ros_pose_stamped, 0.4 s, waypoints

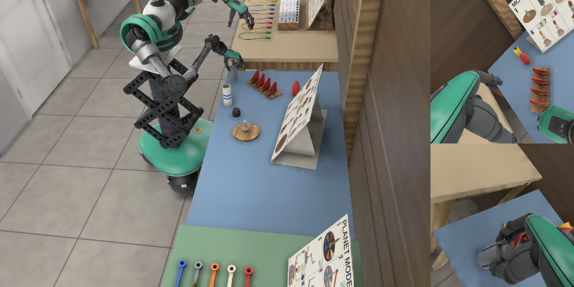R 407 84 88, 1 1 -100, 77 64 1, 33, tips 16 21 124, 24 69 125, 6 71 125, -10 41 61, -21 40 55. L 448 116 319, 0 0 -100, -100 0 0, 96, tips 15 12 123, 23 -106 124, 6 -106 125, -10 -40 66, -21 -39 60. Base. Camera 1120 -1612 1193, -35 66 -67, 92 38 -10
right_pose: {position: {x: 0.4066, y: 0.0838, z: 0.0877}, orientation: {x: 0.424, y: 0.906, z: 0.005, w: 0.002}}
right_gripper: {position: 0.0333}
right_thumb: {thumb_x: 0.0156, thumb_y: 0.0215, thumb_z: 0.1241}
right_index: {index_x: 0.0235, index_y: 0.0686, index_z: 0.1254}
right_middle: {middle_x: 0.0057, middle_y: 0.0711, middle_z: 0.1250}
right_ring: {ring_x: -0.0096, ring_y: 0.0406, ring_z: 0.0611}
right_little: {little_x: -0.0209, little_y: 0.0400, little_z: 0.0554}
left_pose: {position: {x: 0.4480, y: 0.1158, z: 0.3190}, orientation: {x: 0.707, y: -0.707, z: 0.000, w: 0.000}}
left_gripper: {position: 0.0960}
left_thumb: {thumb_x: 0.0151, thumb_y: 0.0123, thumb_z: 0.1230}
left_index: {index_x: 0.0232, index_y: -0.1055, index_z: 0.1243}
left_middle: {middle_x: 0.0059, middle_y: -0.1062, middle_z: 0.1253}
left_ring: {ring_x: -0.0097, ring_y: -0.0399, ring_z: 0.0660}
left_little: {little_x: -0.0212, little_y: -0.0389, little_z: 0.0597}
base: {forward: 0.0000, left: 0.0000, turn_left: 0.000}

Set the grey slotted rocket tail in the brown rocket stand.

right_pose: {position: {x: 0.4329, y: 0.0320, z: 0.1244}, orientation: {x: 0.439, y: 0.899, z: 0.005, w: 0.003}}
right_gripper: {position: 0.0183}
right_thumb: {thumb_x: 0.0171, thumb_y: 0.0420, thumb_z: 0.1186}
right_index: {index_x: 0.0221, index_y: 0.0587, index_z: 0.1233}
right_middle: {middle_x: 0.0055, middle_y: 0.0604, middle_z: 0.1218}
right_ring: {ring_x: -0.0095, ring_y: 0.0415, ring_z: 0.0573}
right_little: {little_x: -0.0211, little_y: 0.0408, little_z: 0.0527}
left_pose: {position: {x: 0.4480, y: 0.1157, z: 0.3189}, orientation: {x: 0.707, y: -0.707, z: 0.000, w: 0.000}}
left_thumb: {thumb_x: 0.0151, thumb_y: 0.0120, thumb_z: 0.1231}
left_index: {index_x: 0.0231, index_y: -0.1057, index_z: 0.1242}
left_middle: {middle_x: 0.0060, middle_y: -0.1062, middle_z: 0.1253}
left_ring: {ring_x: -0.0097, ring_y: -0.0399, ring_z: 0.0658}
left_little: {little_x: -0.0206, little_y: -0.0388, little_z: 0.0602}
